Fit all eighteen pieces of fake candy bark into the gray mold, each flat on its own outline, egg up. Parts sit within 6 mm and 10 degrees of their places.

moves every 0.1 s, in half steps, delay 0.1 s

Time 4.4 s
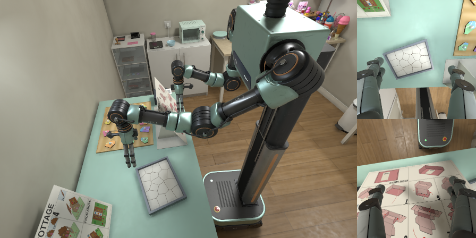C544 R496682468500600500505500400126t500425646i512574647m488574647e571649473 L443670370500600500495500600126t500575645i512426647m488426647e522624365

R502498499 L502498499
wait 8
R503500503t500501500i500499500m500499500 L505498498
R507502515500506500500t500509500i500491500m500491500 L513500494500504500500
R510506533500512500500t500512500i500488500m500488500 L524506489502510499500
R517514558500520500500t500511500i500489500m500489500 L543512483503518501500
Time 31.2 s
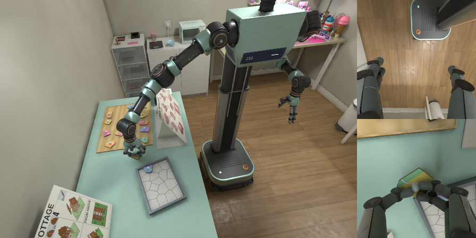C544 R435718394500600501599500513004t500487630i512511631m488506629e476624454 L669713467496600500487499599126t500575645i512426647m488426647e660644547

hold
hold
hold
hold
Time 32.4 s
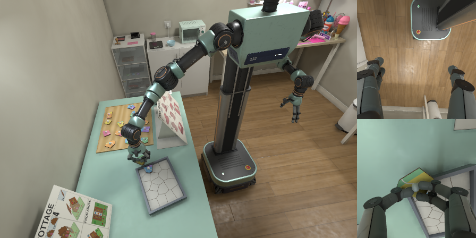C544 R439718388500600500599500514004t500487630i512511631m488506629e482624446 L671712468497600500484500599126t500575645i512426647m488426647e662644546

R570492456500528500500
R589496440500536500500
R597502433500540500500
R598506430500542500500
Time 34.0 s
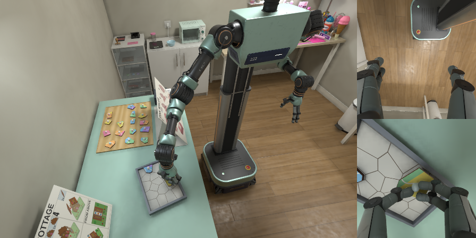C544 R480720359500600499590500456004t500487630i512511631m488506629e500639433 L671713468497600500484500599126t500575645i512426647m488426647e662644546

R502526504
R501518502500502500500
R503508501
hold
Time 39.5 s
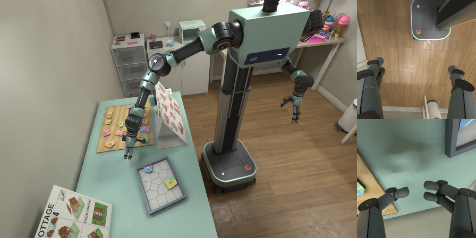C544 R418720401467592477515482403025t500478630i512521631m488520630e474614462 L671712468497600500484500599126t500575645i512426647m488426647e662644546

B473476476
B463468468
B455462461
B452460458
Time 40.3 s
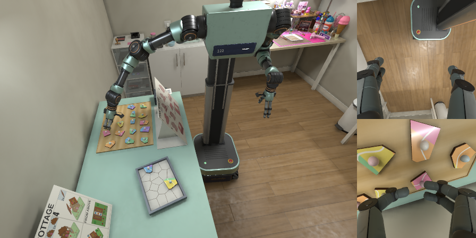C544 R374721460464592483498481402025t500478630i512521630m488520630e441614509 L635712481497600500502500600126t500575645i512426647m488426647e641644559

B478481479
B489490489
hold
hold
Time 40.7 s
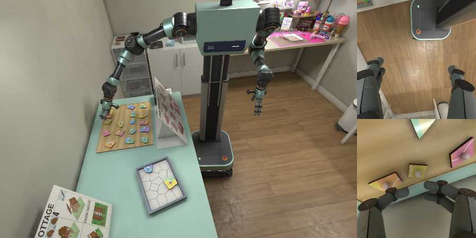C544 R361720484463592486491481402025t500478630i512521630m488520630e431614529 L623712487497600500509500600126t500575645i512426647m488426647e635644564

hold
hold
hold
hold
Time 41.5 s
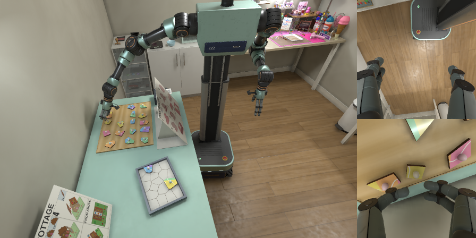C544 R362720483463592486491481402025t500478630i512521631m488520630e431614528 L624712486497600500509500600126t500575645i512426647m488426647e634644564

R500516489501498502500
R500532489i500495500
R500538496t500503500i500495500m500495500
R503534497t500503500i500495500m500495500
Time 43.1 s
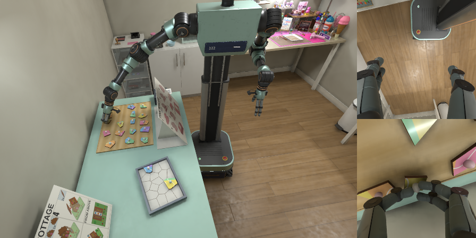C544 R362727481462592486492482402005t500487629i512511631m488507630e436624525 L624712486497600501509500600126t500575645i512426647m488426647e634644564

R536460488500534500500m500499500
R548474485500546500500
R560482482500560500500
R567486479500570500500
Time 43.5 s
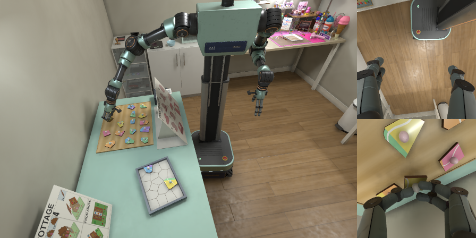C544 R369719479460592497466482408005t500487629i512511631m488506629e431614527 L624712486497600500509500600126t500575645i512426647m488426647e634644564

R570486475500576500500
R574490476500580500500
R574494476500578500500
R575498477500578500500
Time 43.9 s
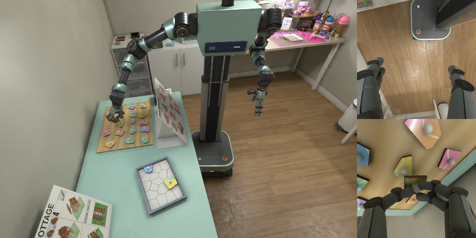C544 R384717474464592518424482438004t500487629i512511631m488506629e433619525 L624712486497600500509500600126t500575645i512426647m488426647e634644564

R575498477500578500500
R573500478500578500500
R567500479500572500500
R560500482500562500500
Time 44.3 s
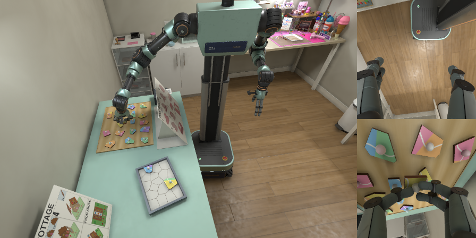C544 R399717470478592533403482487004t500487629i512511631m488506629e439630518 L624712486497600501509500600126t500575645i512426647m488426647e634644564

R547498488500548500500
R533498492500534500500
R516498497500518500500
R506498499500508500500
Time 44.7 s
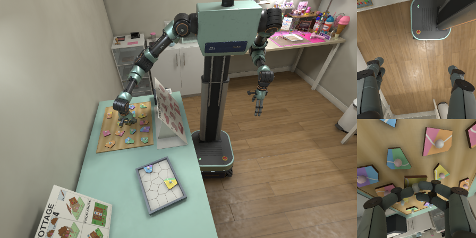C544 R408718467490592539403482517004t500487629i512511631m488506629e442635513 L624712486497600501509500600126t500575645i512426647m488426647e634644564

Rt500503499i500494497
R503498501
hold
B504501502
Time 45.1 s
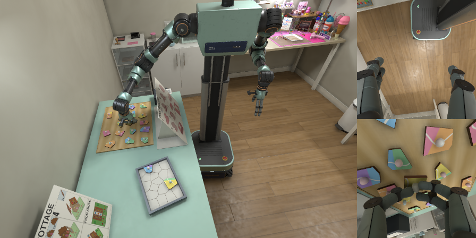C544 R408718467490592539404482519005t500487630i512511631m488506629e443635512 L624712486497600501509500600126t500575645i512426647m488426647e634644564

B512503506
Rt500503499i500495497 L502500499 B523507511
Rt500502499i500496497m500501500 B535511516
B546514521
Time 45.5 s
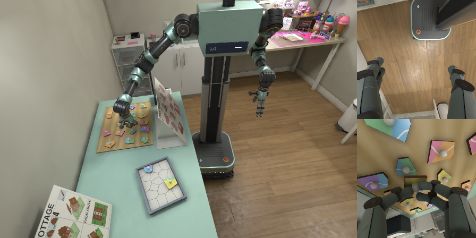C544 R411718459490592538403482517005t500487630i512511631m488506629e444635506 L626712483497600500507500600126t500575645i512426647m488426647e634644561

B553516525
B559518528
Ri500496498 B564521530
B566521531
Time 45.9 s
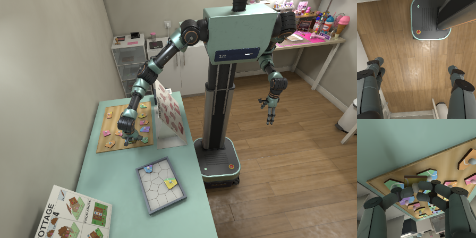C544 R423718424487592538402482510005t500486630i512511631m488507630e452635477 L637712464497600500499500600126t500575645i512426647m488426647e638644545

B566521531
B564520531
B561520529
B556518527
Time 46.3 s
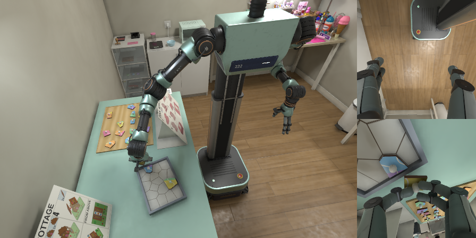C544 R442718385483592537402482501005t500487630i512511631m488507630e466635441 L651713443497600500491500600126t500575645i512426647m488426647e645644524

B548515523
B540512519
B531509515
B518506509
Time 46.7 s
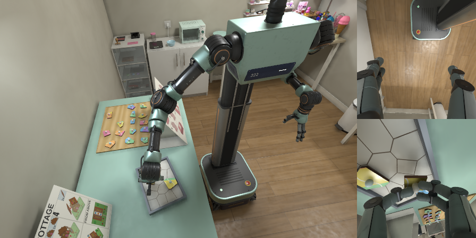C544 R457718358481592536402482495005t500487630i512511631m488507630e479635413 L662713429497600500484499599126t500575645i512426647m488426647e652644509

hold
hold
hold
hold
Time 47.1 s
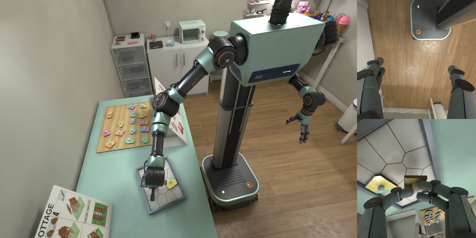C544 R460718354481592535402482494005t500487630i512511631m488507630e482635407 L664712428497600500483500599126t500575645i512426647m488426647e653644506

hold
hold
hold
hold
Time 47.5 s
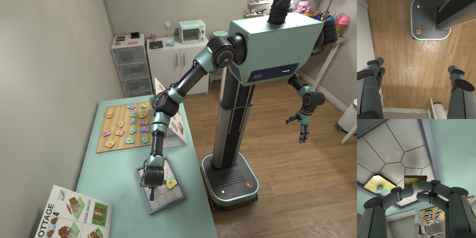C544 R460718354481592535402482494005t500487630i512511631m488507630e482635407 L664712428497600500483500599126t500575645i512426647m488426647e653644506

hold
R500498504
R499504507500502500500
R497510512500504500500
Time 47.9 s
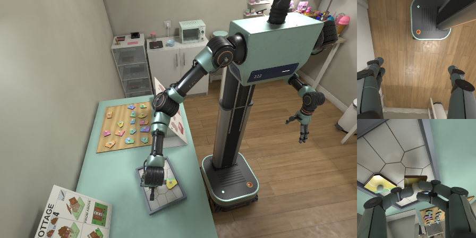C544 R460718354481592535402482494005t500487630i512511631m488507630e482635407 L664712428497600500483500599126t500575645i512426647m488426647e653644506

R497520512500506500500
R497526512
R500526509
R502520504
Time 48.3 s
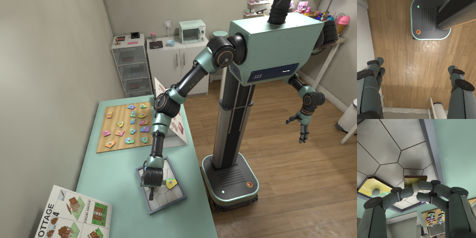C544 R459723357482592536402482497005t500487630i512511631m488507630e483637407 L664712428497600500483500599126t500575645i512426647m488426647e653644506

R503512501
hold
hold
hold
R500498500500502500500
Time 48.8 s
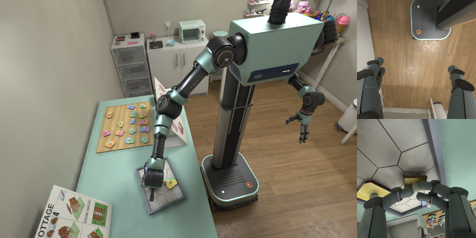C544 R459725357482592536402482497005t500487630i512511631m488507630e485639407 L664712428497600500483500599126t500575645i512426647m488426647e653644506

R497500499
R499506498
R500508500
R503508501
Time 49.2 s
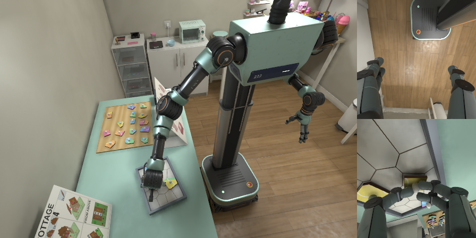C544 R458726356483592536402482498005t500487630i512511631m488507630e486639406 L664712428497600500483500599126t500575645i512426647m488426647e653644506

R503506503
hold
hold
hold
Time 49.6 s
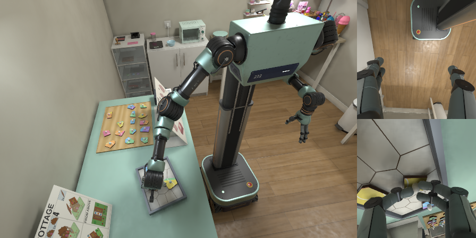C544 R459727357483592536402482498005t500487630i512511631m488507630e487640405 L664712428497600500483500599126t500575645i512426647m488426647e653644506

R500498500t500501500i500498499
Rt500500499i500499500
Rt500498500i500502500m500502500
Rt500497500i500503500m500503500
Rt500496500i500505500m500505500
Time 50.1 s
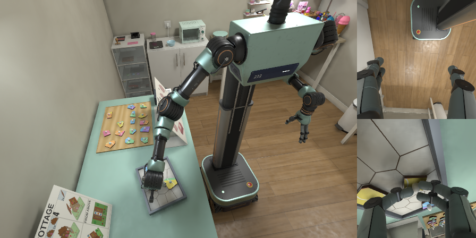C544 R459727356483592536402482498006t500486630i512511631m488507629e487640405 L664712428497600500483500599126t500575645i512426647m488426647e653644506

Rt500492500i500508500m500510501
R501498502i500508500m500511501
Rt500496500
Ri500503499m500505500
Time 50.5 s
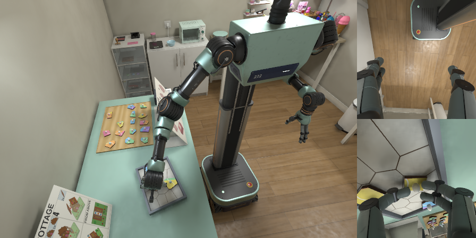C544 R459727356483592536402482498018t500480630i512517631m488514630e487640405 L664712428497600500483500599126t500575645i512426647m488426647e653644506

hold
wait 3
R501496502
R501486502
R503470501
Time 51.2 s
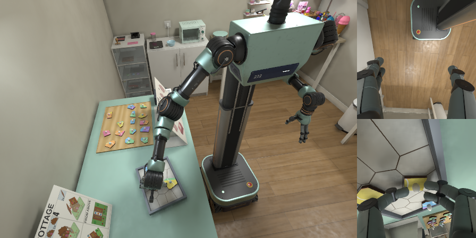C544 R458727356483592536402482498026t500478630i512521630m488521630e487640405 L664712428497600500483500599126t500575645i512426647m488426647e653644506

R497460503498496501500
R484460509495490498500
R468472516491478495500
R449486523485466491500
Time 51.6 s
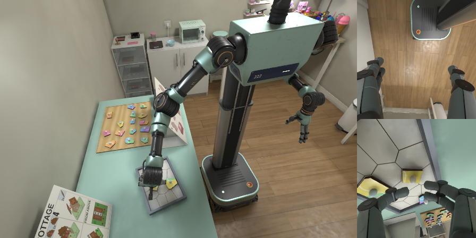C544 R458722357481592535402482496026t500478630i512521630m488521630e481635409 L664713428497600500483500599126t500575645i512426647m488426647e653644506

R433496528483454486500
R420498531480444480500
R420500531481444478500
R426500531484448479500
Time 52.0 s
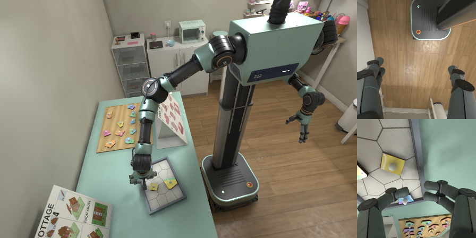C544 R444720362482597518406489466026t500478630i512521630m488521630e469619416 L664712428497600500483500599126t500575645i512426647m488426647e653644506

R431500531485450481500
R439498536487452482500
R449498538490456483500
R465498533494466487500
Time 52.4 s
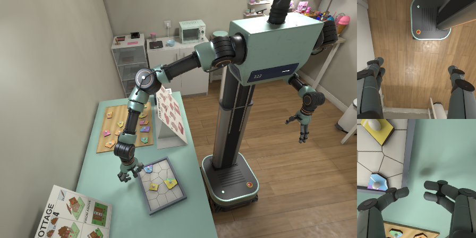C544 R430720368493600503423496436026t500478630i512521630m488521630e465609417 L664712428497600500483500599126t500575645i512426647m488426647e653644506

R479500527498476490500
R493500514
R501500506499496498500
hold
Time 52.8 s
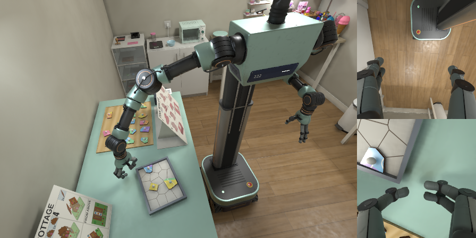C544 R424720373500600499435499424026t500478630i512521630m488521630e466611418 L664712428497600500483500599126t500575645i512426647m488426647e653644506

hold
hold
hold
B497499498
B488497492
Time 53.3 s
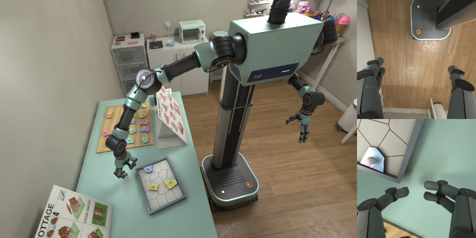C544 R424721374500600499436499423026t500478630i512521630m488521630e466610419 L664712428497600500483500599126t500575645i512426647m488426647e653644506

B475493483
B461490474
B450487466
B442485461
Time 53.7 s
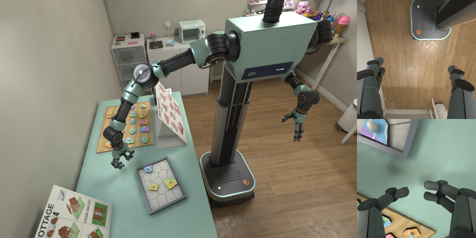C544 R415721393500600500432500427026t500478630i512521630m488521630e460610432 L657713433496600500489499599126t500575645i512426647m488426647e651644511

B437484457
R504496498 B435484456
B440485459
B445486462
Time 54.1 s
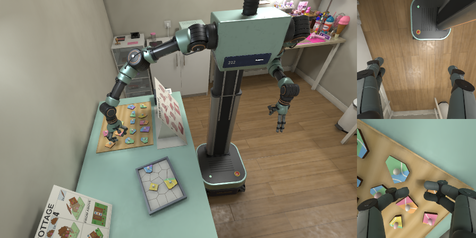C544 R398721434500600499424500435026t500478630i512521630m488521630e447610471 L643712449497600500499500600126t500575645i512426647m488426647e646644527

B454489468
B464491475
B477494484
hold
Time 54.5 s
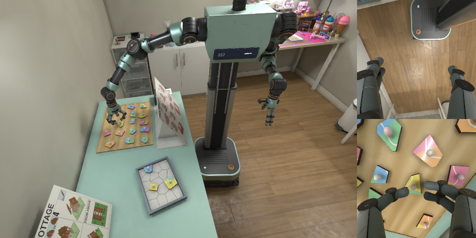C544 R387721474500600499418499443026t500478630i512521630m488521630e439610503 L633712464497600500509500600126t500575645i512426647m488426647e644644540

hold
hold
hold
hold
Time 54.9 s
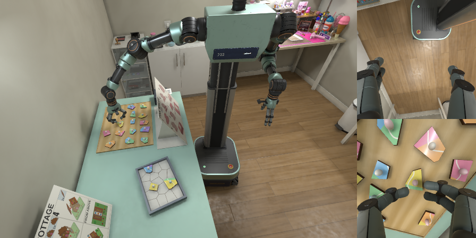C544 R387721474500600499418499443026t500478630i512521630m488521630e439610507 L633713463497600501510500600126t500575645i512426647m488426647e643645542

hold
hold
hold
hold
